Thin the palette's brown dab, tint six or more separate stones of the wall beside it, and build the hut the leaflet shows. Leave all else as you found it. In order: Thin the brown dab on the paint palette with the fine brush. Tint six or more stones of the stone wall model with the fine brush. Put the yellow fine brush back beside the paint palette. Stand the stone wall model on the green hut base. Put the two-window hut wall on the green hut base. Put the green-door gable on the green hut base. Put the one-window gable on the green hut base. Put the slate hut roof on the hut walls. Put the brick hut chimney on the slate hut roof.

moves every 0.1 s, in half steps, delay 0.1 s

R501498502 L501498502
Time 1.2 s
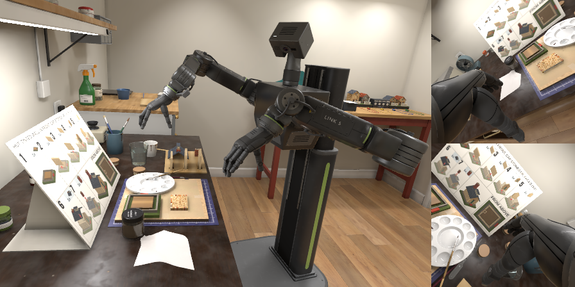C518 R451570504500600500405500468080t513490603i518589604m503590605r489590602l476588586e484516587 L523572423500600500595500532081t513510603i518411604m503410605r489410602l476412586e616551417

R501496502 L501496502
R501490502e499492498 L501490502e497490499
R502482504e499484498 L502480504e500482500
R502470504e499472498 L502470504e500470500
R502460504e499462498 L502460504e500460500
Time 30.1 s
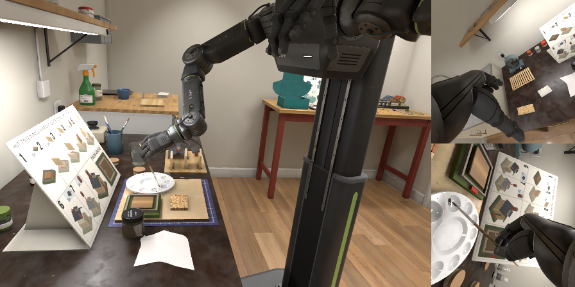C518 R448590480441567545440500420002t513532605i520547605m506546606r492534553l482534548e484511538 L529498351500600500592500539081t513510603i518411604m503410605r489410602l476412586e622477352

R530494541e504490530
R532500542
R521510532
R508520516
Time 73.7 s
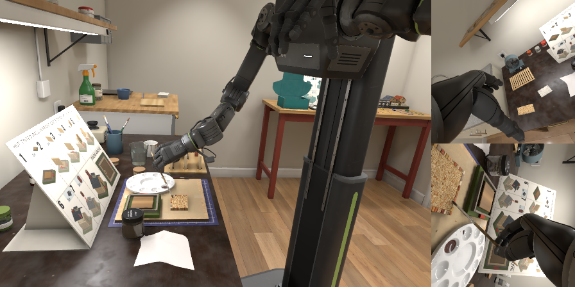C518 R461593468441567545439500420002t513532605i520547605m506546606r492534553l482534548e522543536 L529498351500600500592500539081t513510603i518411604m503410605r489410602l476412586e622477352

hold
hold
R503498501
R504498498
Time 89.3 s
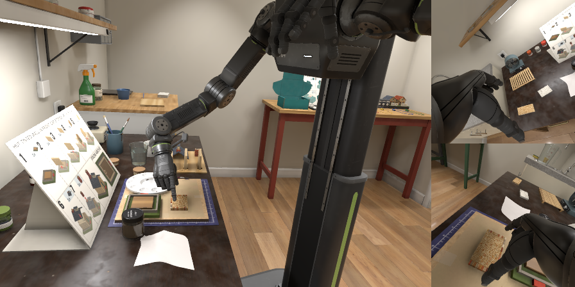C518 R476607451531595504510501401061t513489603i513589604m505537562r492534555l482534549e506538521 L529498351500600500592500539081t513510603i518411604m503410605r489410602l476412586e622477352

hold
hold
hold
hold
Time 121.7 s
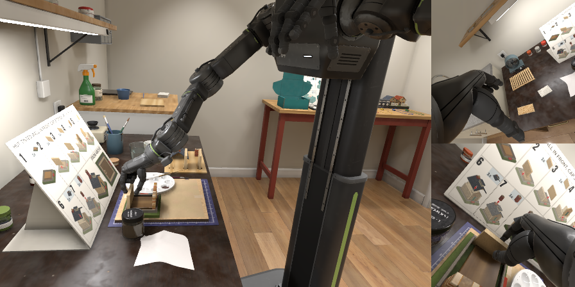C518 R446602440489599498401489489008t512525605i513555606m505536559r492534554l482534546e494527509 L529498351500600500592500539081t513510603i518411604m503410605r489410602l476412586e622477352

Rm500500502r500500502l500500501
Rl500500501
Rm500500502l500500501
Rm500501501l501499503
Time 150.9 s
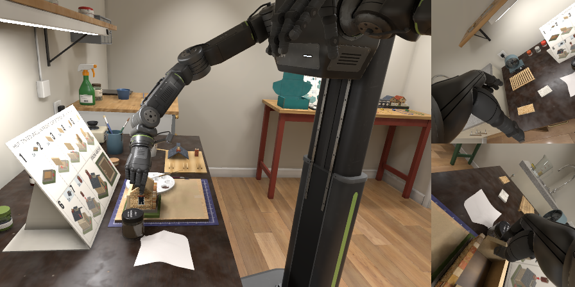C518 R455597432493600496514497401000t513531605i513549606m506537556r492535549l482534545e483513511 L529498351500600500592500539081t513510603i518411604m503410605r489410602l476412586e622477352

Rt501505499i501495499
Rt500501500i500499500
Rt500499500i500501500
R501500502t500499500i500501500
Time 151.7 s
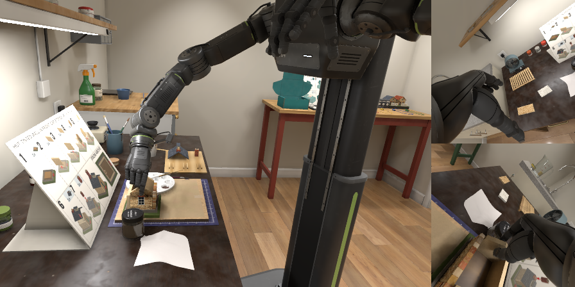C518 R455597432493600496514497401004t513528605i513552606m506537556r492535549l482534545e483513511 L529498351500600500592500539081t513510603i518411604m503410605r489410602l476412586e622477352

Rm500501503r500499504
Ri500501500m499501503r500499504l500500501
Rm499500502l501498503
Rm500500502r500500502
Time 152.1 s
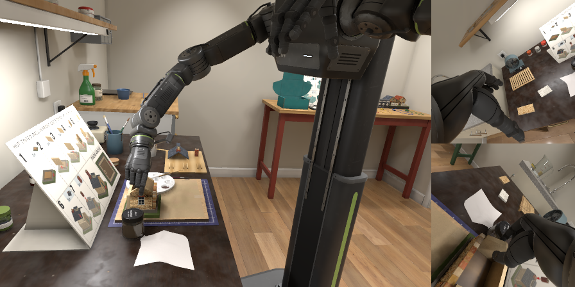C518 R455597432493600496514497401010t513524604i513555605m505537560r492534554l482533547e483513511 L529498351500600500592500539081t513510603i518411604m503410605r489410602l476412586e622477352

Rl501499502
Rl500500501
Rm500500501l500500501
Rl500500501
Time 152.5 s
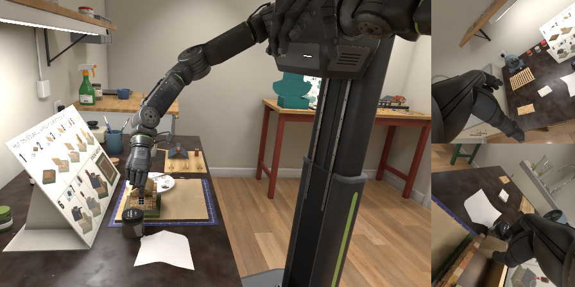C518 R455597432493600496514497401010t513524604i513555605m506537561r492534555l482532549e483513511 L529498351500600500592500539081t513510603i518411604m503410605r489410602l476412586e622477352

hold
R501494502m500499501
R501480502
R502462504500502500500t500496500i500504500
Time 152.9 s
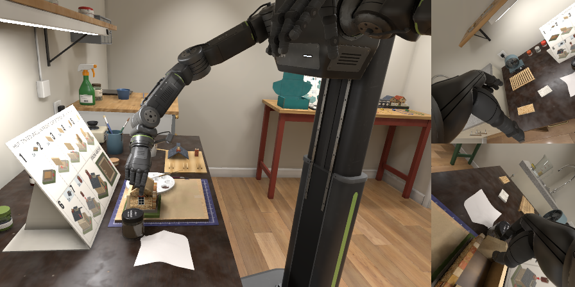C518 R455596432493600496514497401009t513524604i513555605m506537562r492534555l482532549e482512511 L529498351500600500592500539081t513510603i518411604m503410605r489410602l476412586e622477352

R503442514500504500500t500494500i500505500
R504432534500510500500
R507446572500524500500e464412574
R511468611499538498500e469412585
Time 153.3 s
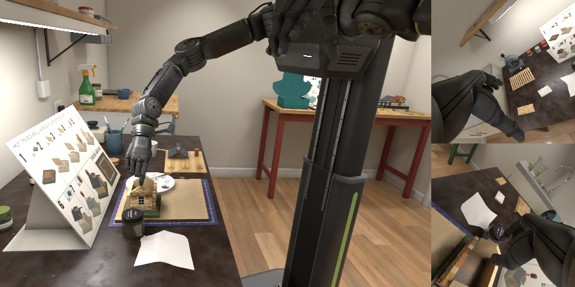C518 R455587436491600496509497400017t513518604i513560605m506536562r492534555l482532549e477503518 L529498351500600500592500539081t513510603i518411604m503410605r489410602l476412586e622477352

R518488630497544495500e492442614
R522496632495546494500e524496636
R523498634495546494500e553534655
R517498646496552497500e574542660
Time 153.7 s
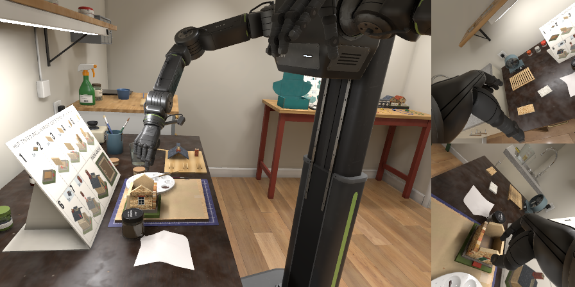C518 R457586456493600497485496401018t513518604i513560605m506536562r492534555l482532549e479498538 L529498351500600500592500539081t513510603i518411604m503410605r489410602l476412586e622477352

R513498659499556498500e587532655
R512498666499558498500
R512498671499558498500
R512498671499560498500
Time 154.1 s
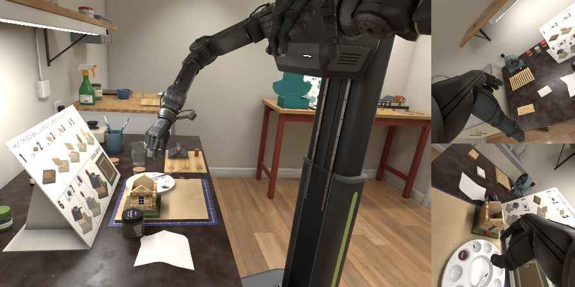C518 R459586481494600498456495410018t513518604i513560605m506536562r492534555l482532549e493502562 L529498352500600500592500539081t513510603i518411604m503410605r489410602l476412586e622477352

R513500673499560498500
R513500673501560497500
R515500672500558496500
R514500670500558496500
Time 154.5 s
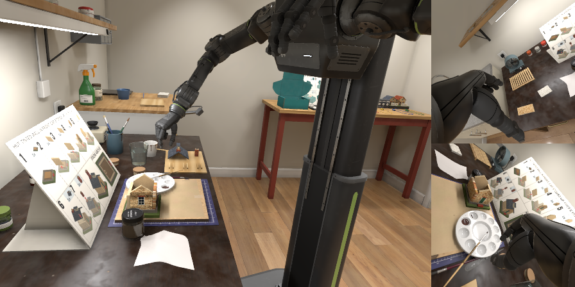C518 R461585508495600499429496429018t513518604i513560605m506536562r492534555l482532549e506497578 L529498352500600500592500539081t513510603i518411604m503410605r489410602l476412586e622477352

R516500669500558496500
R516500669500560496500
R517498666500560496500
R516498665500558496500
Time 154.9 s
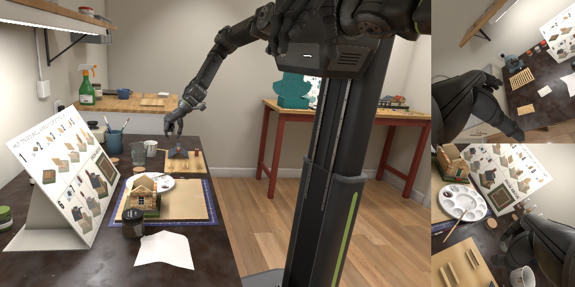C518 R463586531497600500412497452018t513518604i513560605m506536562r492534555l482532549e513489584 L529498352500600500592500539081t513510603i518411604m503410605r489410602l476412586e622477352

R515504654500554496500
R512516635500548496500
R511536606501538497500
R508558570
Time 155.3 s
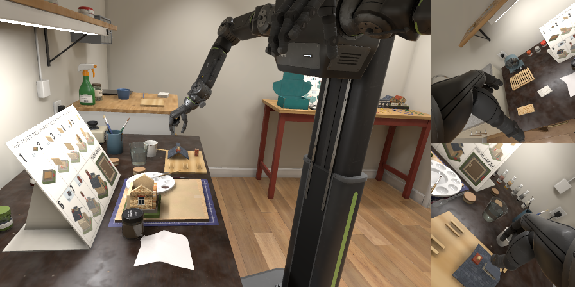C518 R465587554500600500402500478018t513518604i513560605m506536562r492534555l482532549e516480587 L529498352500600500592500539081t513510603i518411604m503410605r489410602l476412586e622477352

R505570538500514500500
R504566516
R503550505
R503530501
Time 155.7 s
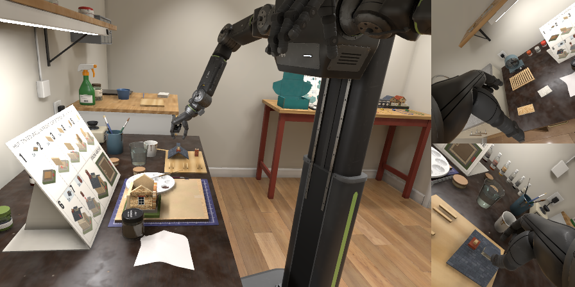C518 R465598561500600499401500487018t513518604i513560605m506536562r492534555l482532549e516489586 L529498352500600500592500539081t513510603i518411604m503410605r489410602l476412586e622477352

hold
hold
R503500501
hold
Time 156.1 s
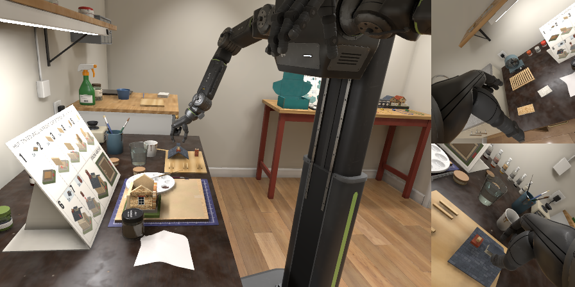C518 R465600561500600500401500487018t513518604i513560605m506536562r492534555l482532549e516491586 L529498352500600500592500539081t513510603i518411604m503410605r489410602l476412586e622477352

hold
R502512499e493510495
R502526499
R499536498502500499500
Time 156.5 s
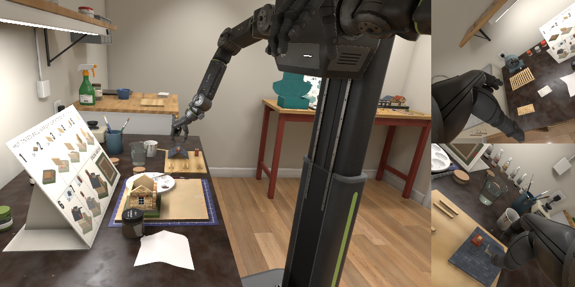C518 R465601561500600500401500487018t513518604i513560605m506536562r492534555l482532549e516492585 L529498352500600500592500539081t513510603i518411604m503410605r489410602l476412586e622477352

R502538499
R503526501
hold
R503504501
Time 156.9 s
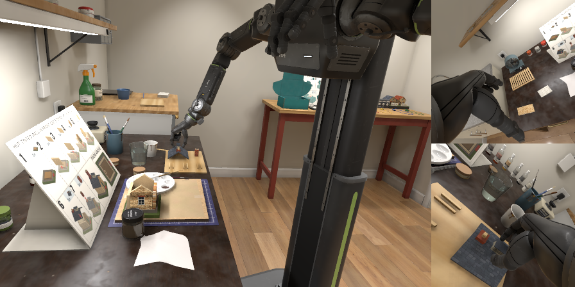C518 R465606561501600500401501487018t513518604i513560605m506536562r492534555l482532549e516496584 L529498352500600500592500539081t513510603i518411604m503410605r489410602l476412586e622477352

Rt500502500i500498500
Rt500504500i500496500
Ri500496500
Rt500504500i500496500
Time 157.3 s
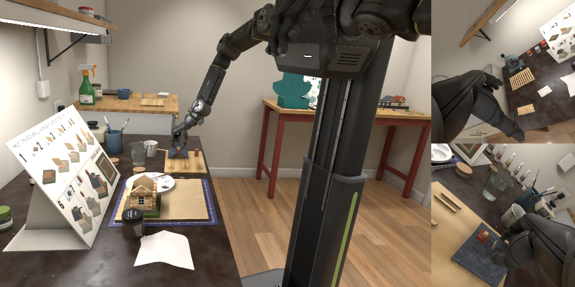C518 R466607561501600501401501487013t513521604i513557605m506536562r492534555l482532549e516496584 L529498352500600500592500539081t513510603i518411604m503410605r489410602l476412586e622477352

Ri500496500
Rt500503500i500496500
Rt500503500i500495500
Rt500503500i500495500
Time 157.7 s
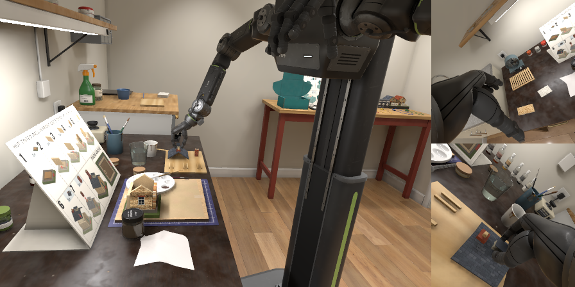C518 R466607561501600501401501487007t513524604i513552605m506536562r492534555l482532549e516496584 L529498352500600500592500539081t513510603i518411604m503410605r489410602l476412586e622477352

Rt500503500i501495500
Rt500503501i500501500
Rt500501500i501497499
Rt500505498i501492497m500500499r500500499
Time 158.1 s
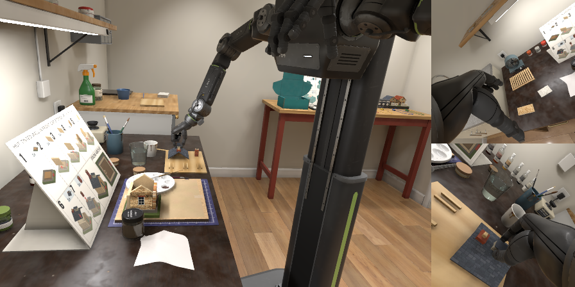C518 R466607561501600501401501487005t513526605i513551606m506536562r492534555l482532549e516496584 L529498352500600500592500539081t513510603i518411604m503410605r489410602l476412586e622477352

Rt500506497i501491497m500500497r500500497l500500498
Rt500507498l501500498
Ri501493498m500500497
Rm500500497r500500498l501500498
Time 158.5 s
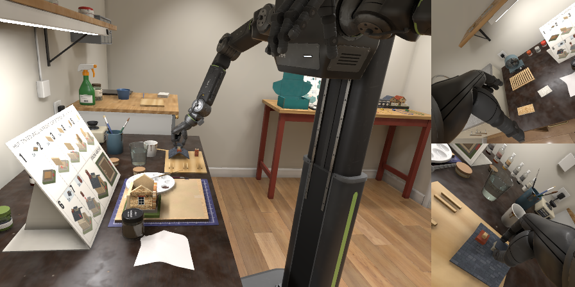C518 R466607561501600501401501487004t513526604i513548605m506536559r492534553l483532548e516496584 L529498352500600500592500539081t513510603i518411604m503410605r489410602l476412586e622477352

Rt501508498r500500498
hold
Rm500500497r500500498l500501499
R500496500
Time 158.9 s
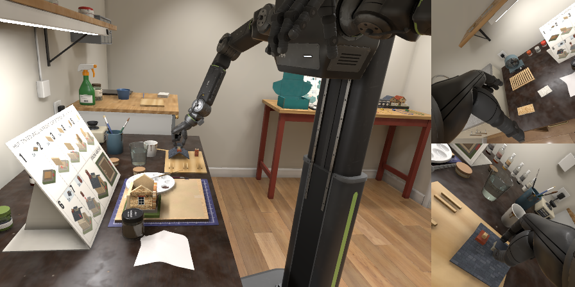C518 R466607561501600501401501487004t513526604i513548605m506537557r492534551l483532546e516496584 L529498352500600500592500539081t513510603i518411604m503410605r489410602l476412586e622477352

R500480500
R500458500m500501499r500501499l500501499
R503426501
R503402501
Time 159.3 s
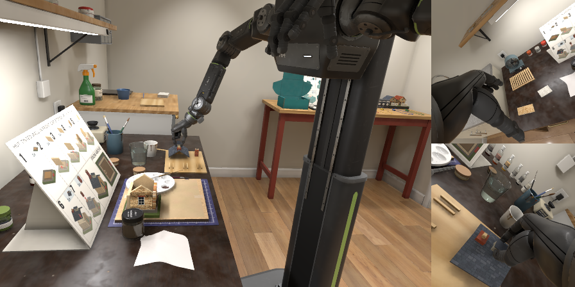C518 R465603561501600501401501487004t513526604i513549605m506537554r492534549l482534545e516494584 L529498352500600500592500539081t513510603i518411604m503410605r489410602l476412586e622477352

R501386497
R500382487r499501499l500501499
R496400453
R493426411
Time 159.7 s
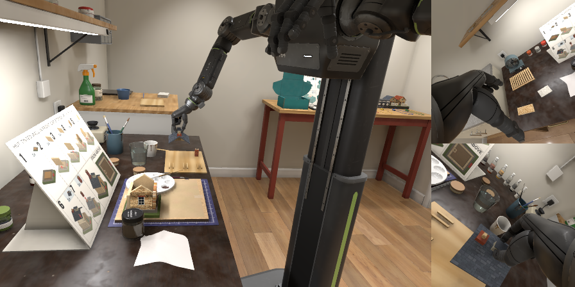C518 R465584559500600501401500487004t513526604i513549605m506538554r491535548l482535544e516476588 L529498352500600500592500539081t513510603i518411604m503410605r489410602l476412586e622477352

R487456372
R486478348
R484492335
R484496331498498501500
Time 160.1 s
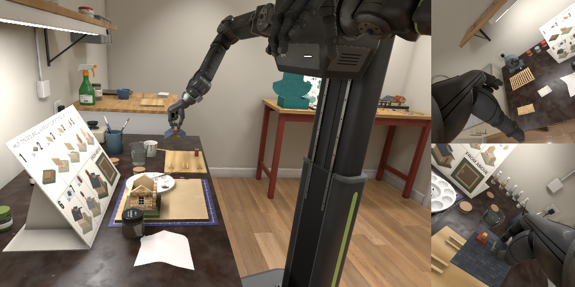C518 R463579540500600501401500487004t513526604i513549605m506538554r491536548l482535544e515479587 L529498352500600500592500539081t513510603i518411604m503410605r489410602l476412586e622477352

R485496328
R484496327e460626430
R484498327e454624413
R482498327
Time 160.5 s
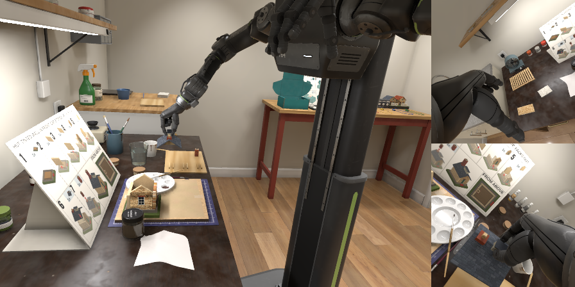C518 R460579510500600500401500487004t513526604i513549605m506538554r491536548l482535544e509503577 L529498352500600500592500539081t513510603i518411604m503410605r489410602l476412586e622477352

R484498327
R484496327
R484496327
R484496327e457570347
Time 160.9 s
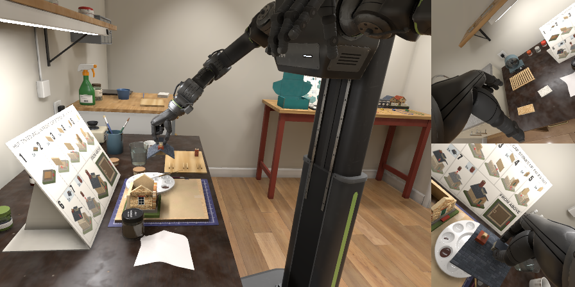C518 R457579483500600500401500486004t513526604i513549605m506538554r491536548l482535544e502520558 L529498352500600500592500539081t513510603i518411604m503410605r489410602l476412586e622477352

R484496327e460554341
R483496329t502508498e465540338
R484496340e475528344
R487500359e483516359
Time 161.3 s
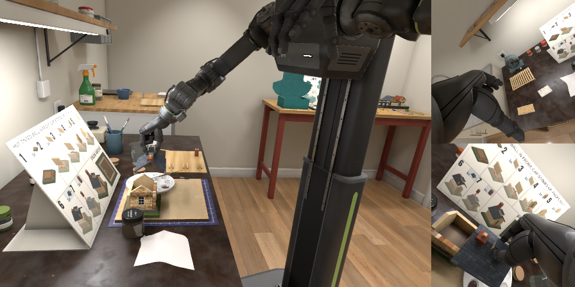C518 R454579455500600501401500486004t513526604i513549605m506538554r491536548l482535544e496528532 L529498351500600500592500539081t513510603i518411604m503410605r489410602l476412586e622477352

R491512402
R496524444
R498524479
hold
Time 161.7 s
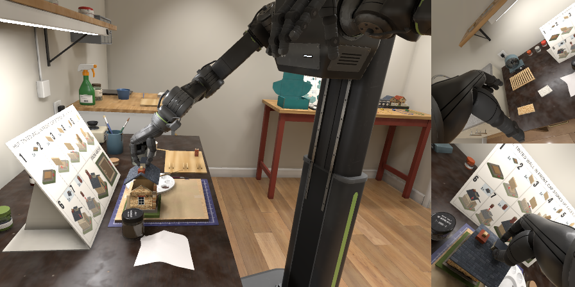C518 R453582442500600501401500486004t514526604i513549605m506538554r491536548l482535544e496529519 L529498351500600500592500539081t513510603i518411604m503410605r489410602l476412586e622477352

hold
hold
hold
hold
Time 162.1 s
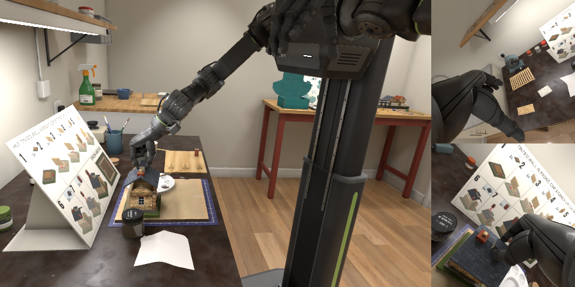C518 R453583442500600500401500486004t514526604i513549605m506538554r491536548l482535544e496529519 L529498351500600500592500539081t513510603i518411604m503410605r489410602l476412586e622477352

R502502504498498501500
R503504505495496503500
R504506504495494503500
R504508504
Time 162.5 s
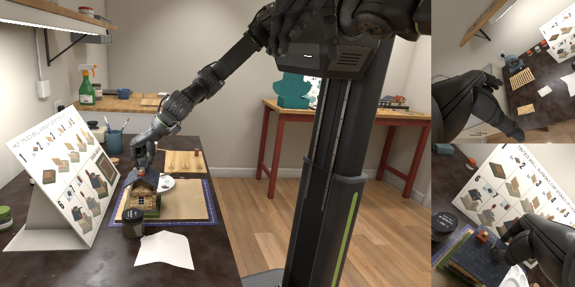C518 R453583442499600499401499485004t514526604i513549605m506538554r491536548l482535544e496530520 L529498351500600500592500539081t513510603i518411604m503410605r489410602l476412586e622477352

R502510504
R502512504
R501512502
R501514502
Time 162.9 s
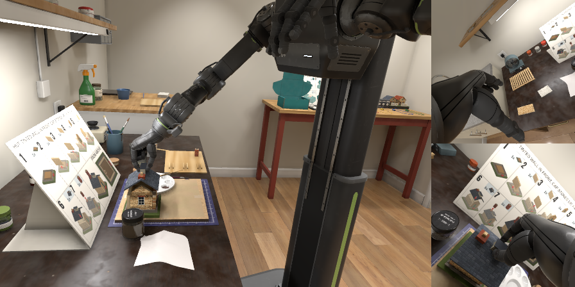C518 R453585442499600498401498483004t514526604i513549605m506538554r491536548l482535544e497530521 L529498351500600500592500539081t513510603i518411604m503410605r489410602l476412586e622477352

R501514502
R502514504
R502514504
R502514504
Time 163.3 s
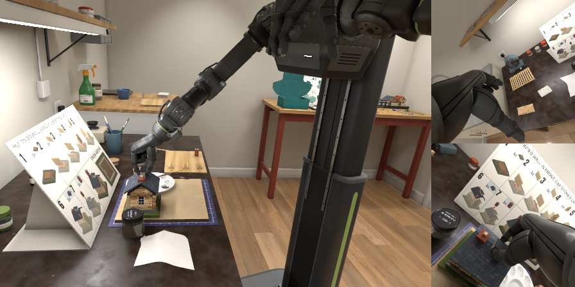C518 R453588442499600498401498483004t514526604i513549605m506538554r491536548l482535544e498531520 L529498351500600500592500539081t513510603i518411604m503410605r489410602l476412586e622477352

R501514502
R501512502
R501510502
hold
